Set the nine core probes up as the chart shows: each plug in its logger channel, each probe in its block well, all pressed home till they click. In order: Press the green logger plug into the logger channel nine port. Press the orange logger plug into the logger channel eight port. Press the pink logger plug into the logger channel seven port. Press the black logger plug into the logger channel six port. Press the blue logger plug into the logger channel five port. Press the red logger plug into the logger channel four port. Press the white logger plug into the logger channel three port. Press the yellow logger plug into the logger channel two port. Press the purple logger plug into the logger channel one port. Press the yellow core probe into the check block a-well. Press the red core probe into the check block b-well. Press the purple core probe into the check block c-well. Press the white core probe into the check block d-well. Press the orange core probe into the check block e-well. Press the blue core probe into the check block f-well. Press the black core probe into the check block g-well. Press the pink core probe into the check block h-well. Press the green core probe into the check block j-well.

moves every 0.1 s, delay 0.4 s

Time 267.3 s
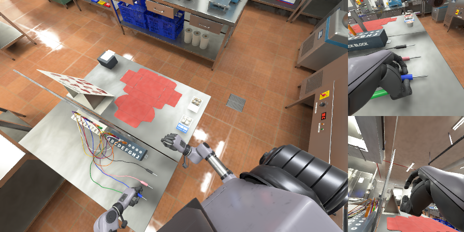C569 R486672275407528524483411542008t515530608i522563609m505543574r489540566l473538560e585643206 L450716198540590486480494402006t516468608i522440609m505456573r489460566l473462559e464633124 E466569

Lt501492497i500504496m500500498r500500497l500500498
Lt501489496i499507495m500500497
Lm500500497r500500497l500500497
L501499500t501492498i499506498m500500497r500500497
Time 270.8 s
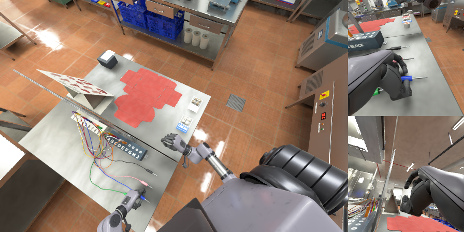C569 R486672275407529524483411542008t515530608i522563609m505543574r489540566l473538560e585643206 L456714195541590486480494402009t515470608i522437609m505457573r489460564l473462558e468630120 E466569

L481492512500504500500
L484496509500504500500
L489499507
L494501503500501500500
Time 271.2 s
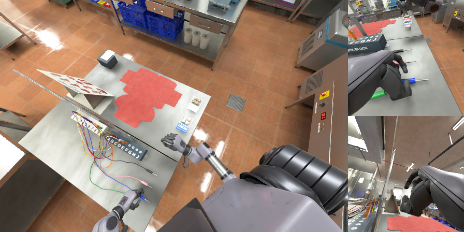C569 R486672275407529524483411542008t515530608i522563609m505543574r489540566l473538560e585642206 L454710196540590486480494402008t515470608i522437609m505457574r489460566l473462559e463628119 E466569

L497502501
hold
hold
hold
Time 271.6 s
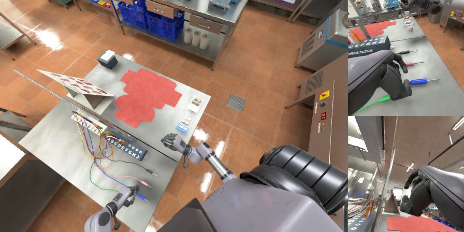C569 R486672275407528524483411542008t515530608i522563609m505543574r489540566l473538560e585643205 L446707200540590484475494403008t515470608i522437609m505457574r489460566l473462559e457630122 E466569

L508507495
L515513491
L516516490
L511515493
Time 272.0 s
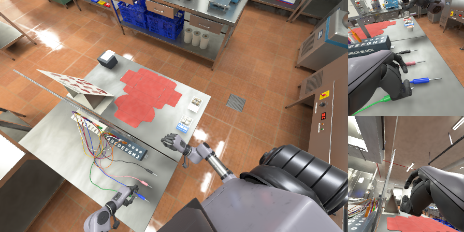C569 R486672275407529524483411542008t515530608i522563609m505543574r489540566l473538560e585642206 L445708201539590484474494404008t515470608i522437609m505457574r489460566l473462559e456630123 E466569

L505511497
L502509499
L501506499
L500504500
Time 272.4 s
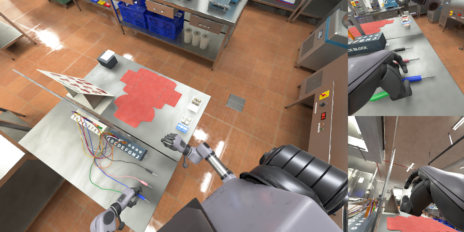C569 R486672275407529524483411542008t515530608i522563609m505543574r489540566l473538560e585642206 L450713197540590484474494404008t515470608i522437609m505457574r489460566l473462559e462631123 E466569

L500502500
hold
hold
Lt500497501i500503500
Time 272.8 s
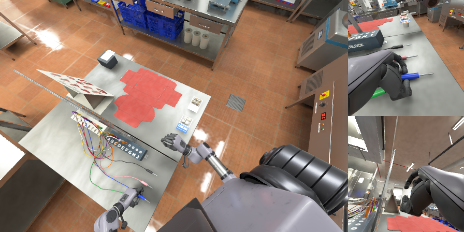C569 R486672275407529524483411542008t515530608i522563609m505543574r489540566l473538560e585643206 L452717197540590484474494404008t515470608i522437609m505457574r489460566l473462559e465633124 E466569

Lt500496501i500504500
Li500504500
Lt499497501i499504501
Lt500499499i500503498
Lt501489495i499511493m500500497r500500498l500500498
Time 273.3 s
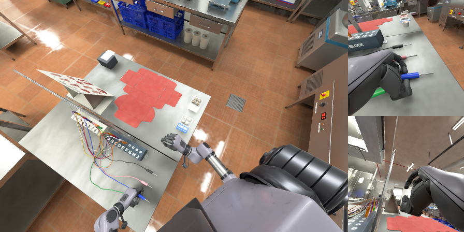C569 R486672275407529524483411542008t515530608i522563609m505543574r489540566l473538560e585643206 L451717197539590484474494404006t516469608i522439609m505457574r489460566l473462559e465633124 E466569

Lt502481489i498518486r500500497
Lt503477488i498520486m500500497l500500497
L500499501m500500497r500500497
L499497501m500500497r500500497l500500498
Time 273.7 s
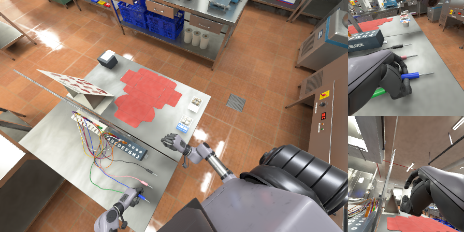C569 R486672275407529524483411542008t515530608i522563609m505543574r489540566l473538560e585643206 L451717197539590484474494404003t516467608i522442609m505457574r489460566l473462559e465633124 E466569

L497492502t505480490i499518489m500500497l500500498
L496485505t505485493i499515492m500500497r500500497l500500498
L493477510t504489495i499511494m500500497l500499498
L491471517502501501500t504490496i499510495m500500497r500499497l500499498
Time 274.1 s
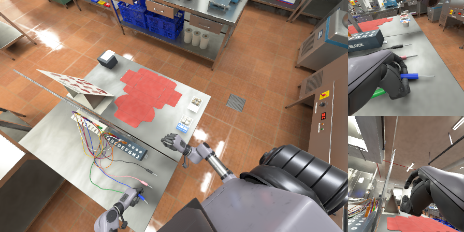C569 R486672275407529524483411542008t515530608i522563609m505543574r489540566l473538560e585643206 L452716197539590484474494404000t513464607i522444608m505457570r489460562l473462556e465633124 E466569

L488466526505502504500m500500497r500499497l500499498
L487463534510504509500l500499498
L486464540514505513500
L487467543517506515500t504488494i499512493m500499499r500498499l500499499
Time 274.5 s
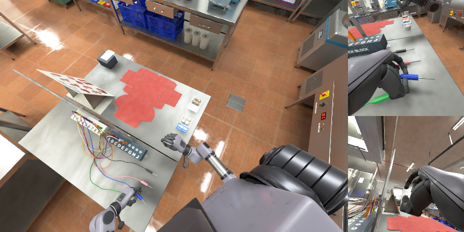C569 R486672275407529524483411542008t515530608i522563609m505543574r489540566l473538560e585642206 L449709200539591484474494404000t512464608i522444609m505456566r489460559l473462554e462631123 E466569

L488471543518506515500t505485493i499514492l500499499
L489475542519506516500t504488494i499512493m500499499
L489479541519507516500t505485493i499514492
L490482540519507517500t506483491i499516490
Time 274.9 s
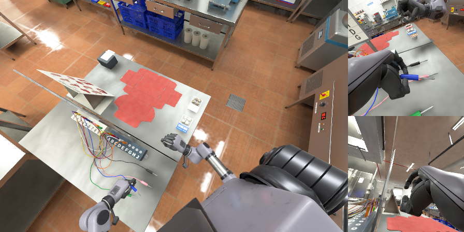C569 R486672275407528524483411542008t515530608i522563609m505543574r489540566l473538560e585643206 L443694216524597497468505405000t513465608i522444609m505456564r488459556l472461551e456631124 E466569

L491484538519506517500t505485493i499514492
L492487535519506517500t506483491i499516490
L492489534518506517500t505485493i499514492
L493491533518506516500t506483491i499516490
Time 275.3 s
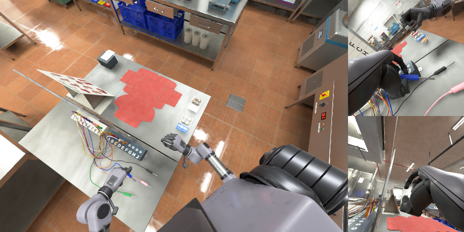C569 R486672275407529524483411542008t515530608i522563609m505543574r489540566l473538560e585642206 L437683235502597523456521413000t513465608i522444609m505455563r488457556l472460551e460637131 E466569

L493493532519507517500t505483491i499515490
L494496530519507517500t505487494i499511493
L494499528519507516500t505485492i499514491
L494501528519507517500t506483491i499516490
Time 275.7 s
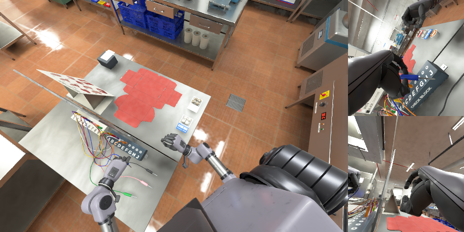C569 R486672275407529524483411542008t515530608i522563609m505543574r489540566l473538560e585642206 L432677251481585549441531425000t513465608i522444609m505455562r488457556l472460551e467644141 E466569

L495503524517506516500t506480489i499518488
L497505519514505512500t506478487i498519486
L498508514509503508500t507476486i499521484
L498510510504502504500t507481489i499518487
